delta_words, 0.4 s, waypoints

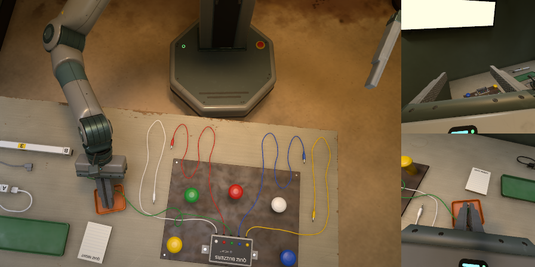R -275 999 75, -3 77 -64, -100 0 5, 7. L 359 522 216, -42 19 -89, -91 -9 41, 128. Base. Camera 1784, 0 96 28, 100 0 0

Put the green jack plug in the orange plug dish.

R down 1 tipaway 0 open 19 L right 0 B500500500
